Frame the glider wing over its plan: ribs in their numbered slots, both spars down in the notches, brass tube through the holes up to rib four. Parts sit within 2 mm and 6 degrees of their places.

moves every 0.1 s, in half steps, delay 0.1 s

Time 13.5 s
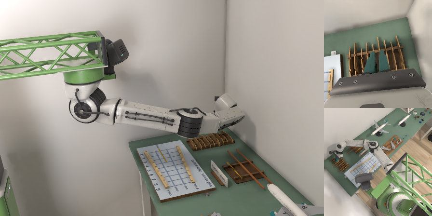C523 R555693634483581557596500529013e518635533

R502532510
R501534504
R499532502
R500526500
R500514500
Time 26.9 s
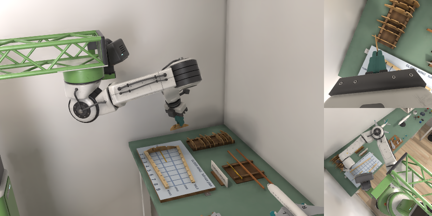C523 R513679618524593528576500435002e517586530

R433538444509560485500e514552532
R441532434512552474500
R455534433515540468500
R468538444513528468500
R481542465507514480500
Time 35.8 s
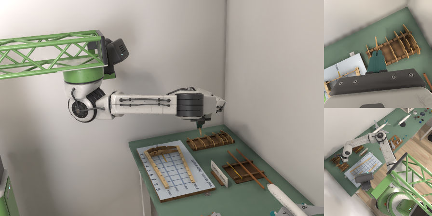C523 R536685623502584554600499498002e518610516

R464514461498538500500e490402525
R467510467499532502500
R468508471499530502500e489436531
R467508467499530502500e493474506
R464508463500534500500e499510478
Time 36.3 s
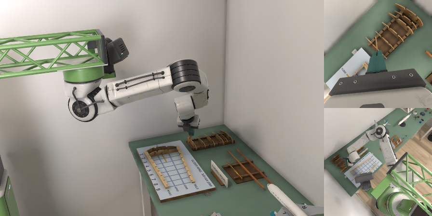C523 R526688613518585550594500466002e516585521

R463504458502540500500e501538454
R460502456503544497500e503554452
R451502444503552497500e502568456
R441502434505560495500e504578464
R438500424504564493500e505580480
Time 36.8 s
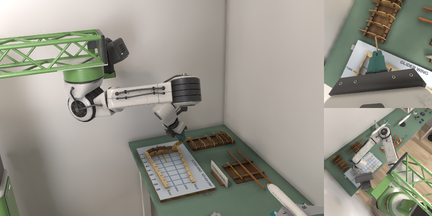C523 R514690600538583540573500432002e516595511

R440502422504564493500e507580502
R445512427503558495500
R454524437501548496500
R472532462499528496500
R488540484
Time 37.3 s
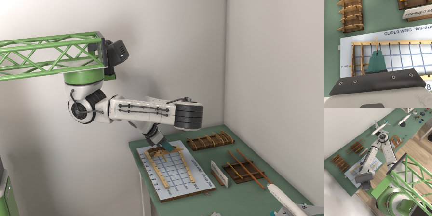C523 R500693582558579520531501405002e517617510

R499528496498502500500
hold
hold
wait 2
R498504500
R498508500
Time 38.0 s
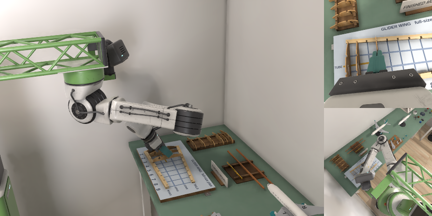C523 R500697581558579518529500404002e517623511

R500510500
R500508500
R498506499
R496506499
R498506499
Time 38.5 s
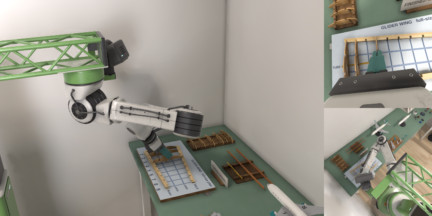C523 R500699581558579518529500404002e517625511

R498506499
R498508500499500502500
R498508500499500504500
R500508500499500504500
R500506500
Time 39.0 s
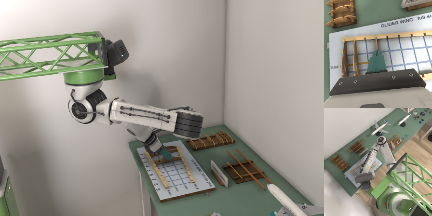C523 R500701581558580517529500404002e516626511

R500500500
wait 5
R498500500500500500511
hold
hold
hold
hold
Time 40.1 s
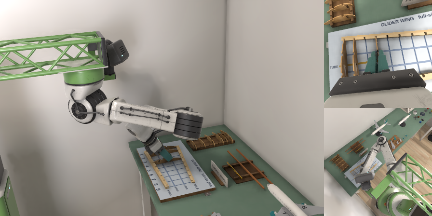C523 R499702581557581517529500404013e516626511

hold
R500498500
R500488500e500488500
R500472500e500472500
R500456500e500458498
R500450500e500452498
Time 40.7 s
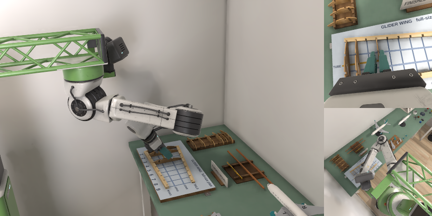C523 R499698581557581517529500404013e516623511

R500448498e500450500
R500454498e500456500
R500468500e500466500
R500484500e498482500
Re499494502
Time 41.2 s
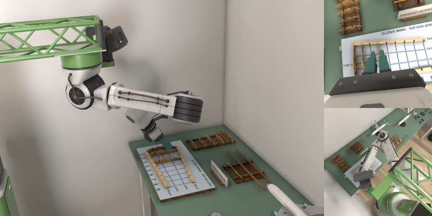C523 R500686581557581517529500404013e516611511

hold
hold
hold
R519500518499486502500
R540502536498470507500
R560504551495458512500
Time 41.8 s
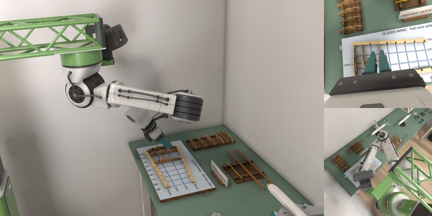C523 R501687582555581519533499406013e516609511

R571506563493448512500e503410505
R579506569495442512500
R581506569494442510500
R581508571497442505500e506432560
R577510570500442502500
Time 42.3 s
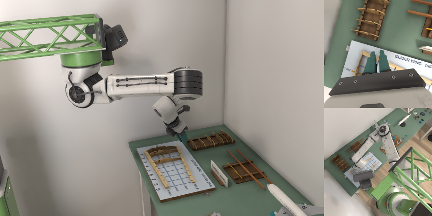C523 R519689598534587534572499430013e517588514

R561506555502454500500
R544502539504468499500
R534502531504476499500
R536502530503478497500e506536490
R537504532503474497500e508578459
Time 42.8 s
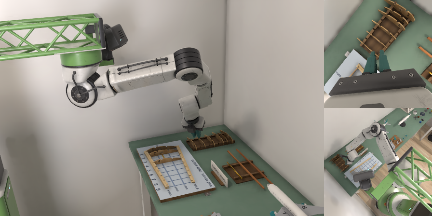C523 R534690612519587546592500462013e518578530

R542500535504468499500e505618443
R546496544504464499500
R551492547506462499500e494634483
R561484557508454498500e488636519
R568488560510448500500e489612564
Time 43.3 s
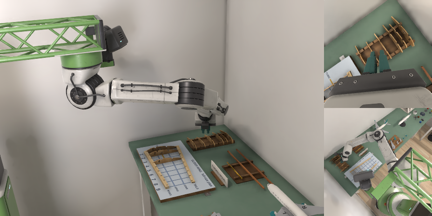C523 R546690623505585552600500490013e519607521

R557506556510452500500
R546526546508462500500
R532540531506474499500
R516546517503486497500
R505536505
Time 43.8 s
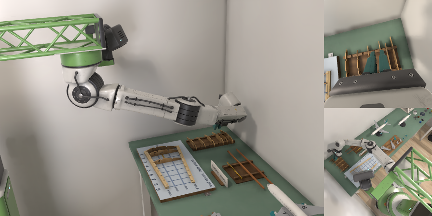C523 R560693636483581557596501528013e516628543

R500516502
R502502501
hold
hold
R500512500
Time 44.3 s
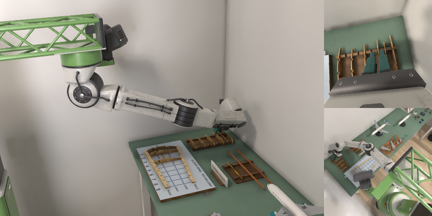C523 R561698637483581557596500530013e514631546

R500524500
R498528500
R500524500
R502514500
hold
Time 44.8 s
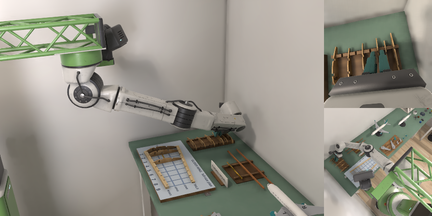C523 R561704637483581557596499529013e513634549

hold
R498500500498500500487
hold
R500500500500500500500
hold
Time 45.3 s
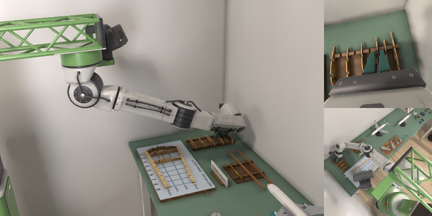C523 R561704637483581556596500530013e513634550

hold
hold
hold
hold
R500474500
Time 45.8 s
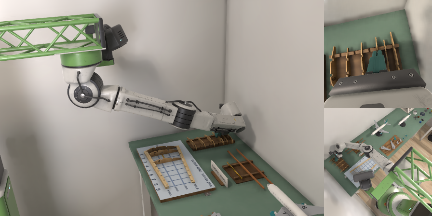C523 R561704637483581556596500529002e513634550

R500446500
R498418499500502500500
R490404494498508500500
R478406485491522498500e522438429
R462420478485534497500e519424427
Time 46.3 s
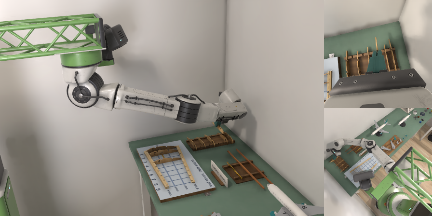C523 R560686636486582556597500524002e517625541

R450450471481546498500e516416438
R440482465478552501500
R437504460480556503500
R436512456483558504500
R436516450487560505500
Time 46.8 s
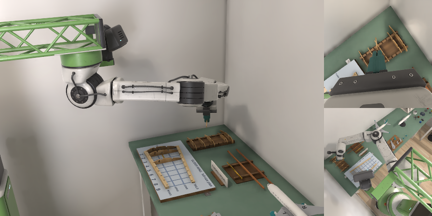C523 R545679627510591541598499480002e520603527

R435518446491560506500e497444497
R435518438495562505500e496488476
R435520429500566502500e495526456
R434520425503566497500e494528460
R437518421504564493500e496522466
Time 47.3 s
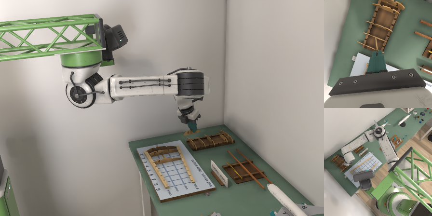C523 R528684610527593527571500430002e519593521

R438518416506558490500e493528465
R440516414507548488500
R439518412506536484500
R443512411506524482500
R447514416507516480500e485536456
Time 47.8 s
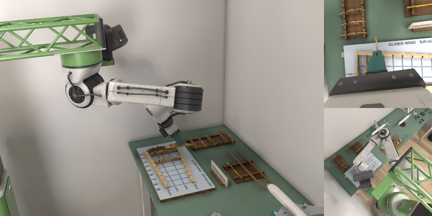C523 R512689587547587518536500407002e517602510

R450522424505510480500
R461530442504506485500
R480538468
R494536491
R500522500
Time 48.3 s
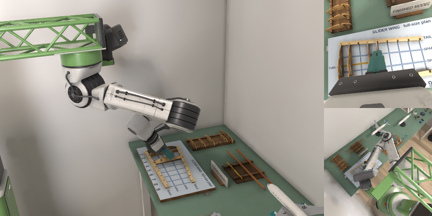C523 R502696572558579518529500404002e512613501

hold
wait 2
R500502500
R500506500
R500508500
R500508500
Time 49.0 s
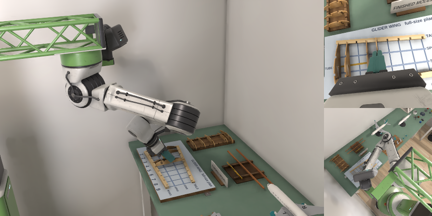C523 R502699572558579518529500404002e512615501

R498508499
R496506499
R498506499
R498506499
R500506498
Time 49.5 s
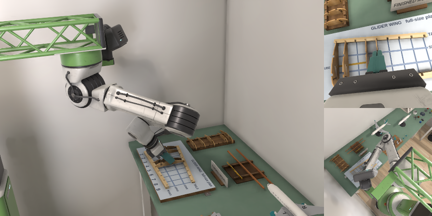C523 R502701572558579518529500404002e512617501

R500508500499500502500
R500508500499500504500e503494505
R500506500
R500504500
R500500500
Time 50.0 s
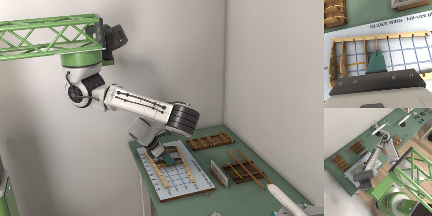C523 R502702572557581517529500404002e512617502

hold
hold
hold
hold
hold
R500500500500500500511
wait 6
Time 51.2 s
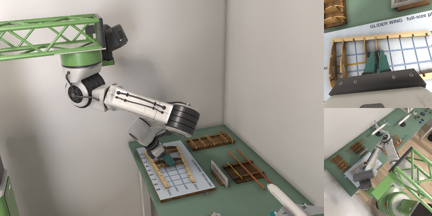C523 R502703572557581517529500404013e512617502

R500484500
R500460500
R516452515497486505500
R541460541495466512500
R553472565492450516500
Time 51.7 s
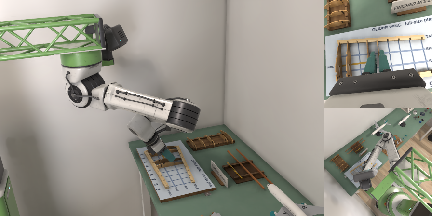C523 R503696573555581519533500406013e513611501

R550484578490442517500e520380557
R536490588491436515500e518396582
R523494593494434510500e514414598
R513494594495434505500e509442588
R510492592497436503500e506472568
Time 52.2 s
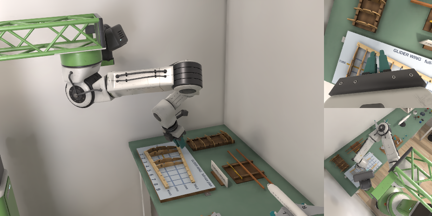C523 R514692594530589534576499435013e517583517

R508494576500446502500e504484549
R511494553504458499500e500480541
R510494534506468499500e496474542
R509494529506472499500e495476540
R511496530504472499500e502506508
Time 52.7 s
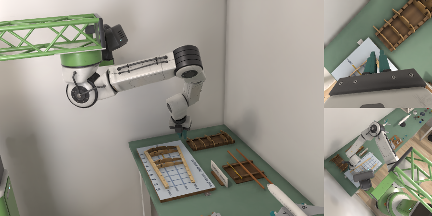C523 R517690612511589544597500475013e518576533

R518494531506472499500e510554456
R519494528510470500500e512596421
R519492526510468500500e506614414
R521492526510466500500
R526510529513462501500e489638455
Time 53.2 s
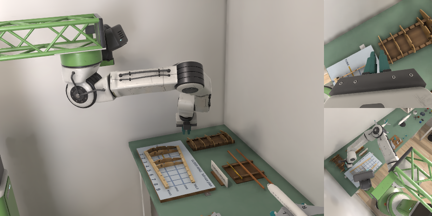C523 R521689620499586551600500502013e519591522

R528534532515458503500e483652481
R520548522513468501500e481620498
R509546510e487568507
R502530501502496500500e493530504
Re499508502
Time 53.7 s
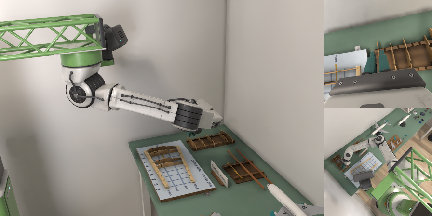C523 R527697626483581556596500529013e516622518

hold
hold
hold
hold
R500512500
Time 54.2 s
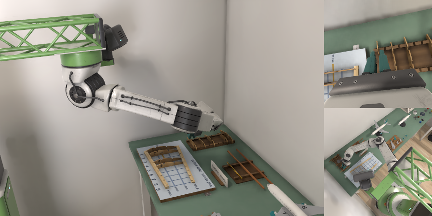C523 R527699626482581556596500529013e516623518

R500526500
R498530500
R500524500
R500514500
R500504500
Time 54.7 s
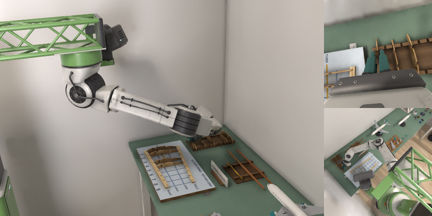C523 R527705626482581556596500530013e515627519

hold
R500500500500500500487
hold
hold
R500498500
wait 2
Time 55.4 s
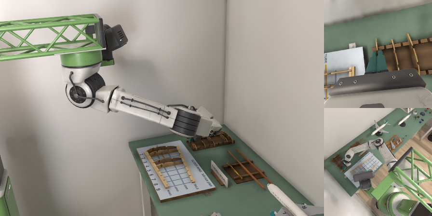C523 R527705626482581556596500530003e515627519

hold
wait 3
R500476500
R500450500
R501424494500504498500
R500414484498512499500
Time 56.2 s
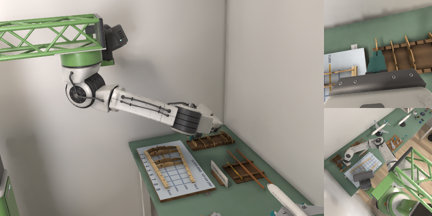C523 R527700626483581556596500529002e516624518

R500432459492532500500
R499462438488548501500
R497488431488552501500
R498506433490550500500
R496512435492548502500e495420505
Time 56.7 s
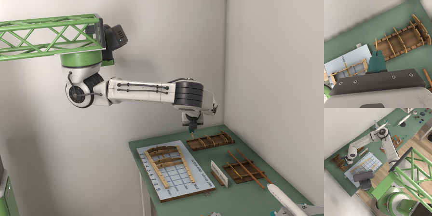C523 R527686614501585553600500498002e517596511

R494512432494546501500e489468474
R495510429496546501500e484512444
R494510423498552500500
R488508410502558500500
R478506402505562495500
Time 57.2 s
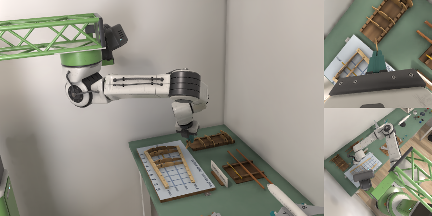C523 R525689595522587544590500456002e514590502

R467504405506564492500
R450502415506564492500e439592418
R436502425506562490500e442598440
R431510437505556488500e446606464
R436522448503548489500e452604481
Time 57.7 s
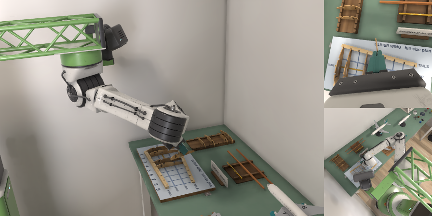C523 R514690571549582529552500414002e498612477

R455532466502532493500e466578496
R478540487500514498500e496534509
R493532498e514504515
R498516500e513494509
hold
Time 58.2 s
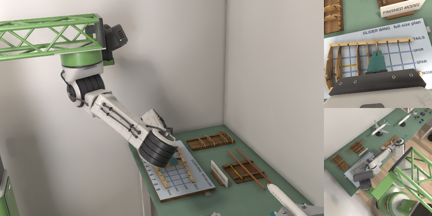C523 R505698564559579518529500404002e492628476

hold
R500500500
R500502500e517484510
R498506500e543462531
R496512501500500502500e571432563
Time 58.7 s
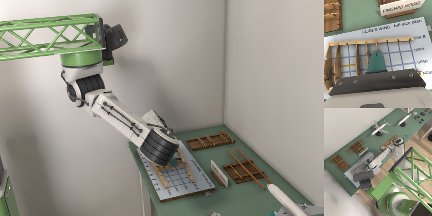C523 R505698564559579518529499404002e494626477

R498512500e590406597
R496508501e594394631
R496504499e582396657
R498504499e558416653
R498504499e533444626
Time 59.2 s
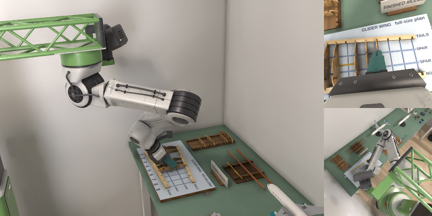C523 R504701564559579518530500405002e515602505

R498506499499502502500e515472577
R498508499e503496522
R498510499499500504500e499504486
R498506500e496510476
R498500500500500500500e501498504
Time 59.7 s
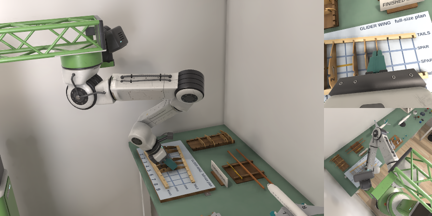C523 R505702564558580517529500404002e519595522

hold
hold
hold
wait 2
R498500500500498500511
hold
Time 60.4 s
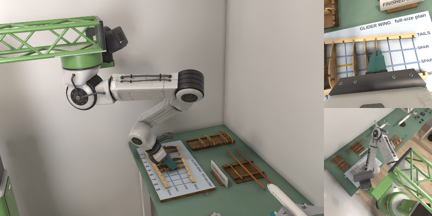C523 R504703564558580517529500404002e520595522

hold
R498500500500500502500
hold
hold
R500490500e499494494
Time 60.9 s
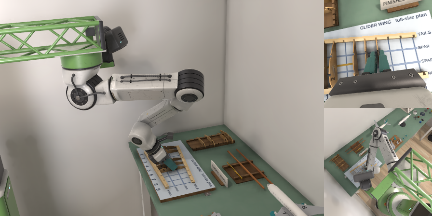C523 R504703564557580517529500404013e520595522

R500468500e492486467
R504452509497498503500e487472448
R516458539492488518500e485444454
R528472571487478532500e487434482
R536484588484470537500e494448508
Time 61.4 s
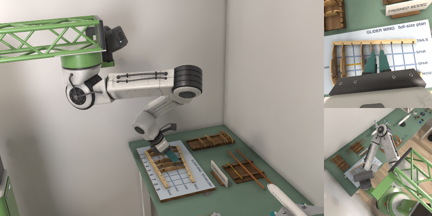C523 R506694569549586517535499406013e517588514

R540490597484462535500e501474520
R547494598488454528500e505484538
R554498594492446518500
R560500584496440507500
R560500578500438502500
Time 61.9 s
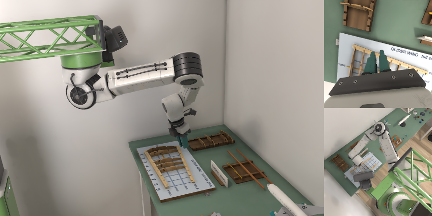C523 R519692594520596518569499428013e517580522

R559500574504438499500
R559500574507436496500e511578485
R559496574511436495500e508614467
R560492570514438497500e503614481
R561484574520438497500e497614495
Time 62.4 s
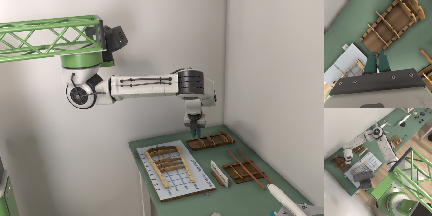C523 R535692614507595531597500477013e520594524

R559480574524440498500e493610514
R553502567525446500500
R546530561521452501500
R528548540515468501500
R511550518508486500500
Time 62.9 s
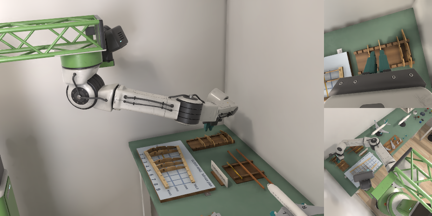C523 R549693632486587548597501526013e518622531

R503534503
R500514502
R498502500
hold
R500500500
